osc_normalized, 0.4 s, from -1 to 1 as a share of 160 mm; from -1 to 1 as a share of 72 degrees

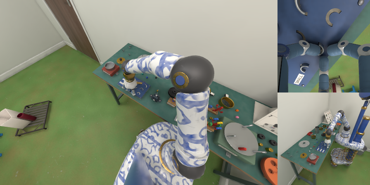R 252 440 13, 0 0 -100, -100 3 0, 14, tips 0 -15 133, 13 8 133, -13 8 133. Base. Camera -6 189 626, 40 28 -87, 58 -82 0

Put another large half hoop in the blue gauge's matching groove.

[0.000, 0.001, 0.050, 0.000, 0.000, 0.000, 0.80, 0.000, 0.000, 0.000, 0.000, 0.000, 0.000, 0.000, 0.000, 0.000, 0.000, 0.000, 0.000]
